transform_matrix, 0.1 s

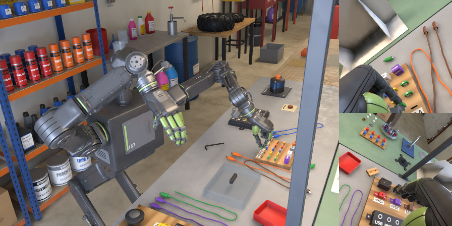R 422 -143 1184, 0 0 -100, 100 0 0, 96, tips 15 -12 123, 21 106 124, 4 106 125, -13 107 122, -28 104 102. L 468 345 928, 4 1 -100, -96 -27 -5, 0, tips 15 -39 124, 16 -54 126, 7 -44 64, -10 -41 57, -22 -41 52. Base. Camera 1055 -758 1676, -64 63 -44, 72 69 -5
right matrix: 0.001 1.000 -0.002 0.422 1.000 -0.001 -0.001 -0.143 -0.001 -0.002 -1.000 1.184; gripper: 0.096; thumb: 0.015 -0.012 0.123; index: 0.021 0.106 0.124; middle: 0.004 0.106 0.125; ring: -0.013 0.107 0.122; little: -0.028 0.104 0.102
left matrix: 0.274 -0.961 0.044 0.468 -0.962 -0.274 0.014 0.345 -0.002 -0.047 -0.999 0.928; gripper: 0.000; thumb: 0.015 -0.039 0.124; index: 0.016 -0.054 0.126; middle: 0.007 -0.044 0.064; ring: -0.010 -0.041 0.057; little: -0.022 -0.041 0.052
base: 0.000 0.000 0.000

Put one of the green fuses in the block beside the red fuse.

right matrix: 0.001 1.000 -0.001 0.422 1.000 -0.001 -0.001 -0.143 -0.001 -0.001 -1.000 1.184
left matrix: 0.275 -0.961 0.042 0.442 -0.961 -0.275 0.014 0.375 -0.001 -0.044 -0.999 0.952; thumb: 0.016 -0.049 0.121; index: 0.018 -0.044 0.122; little: -0.022 -0.042 0.052
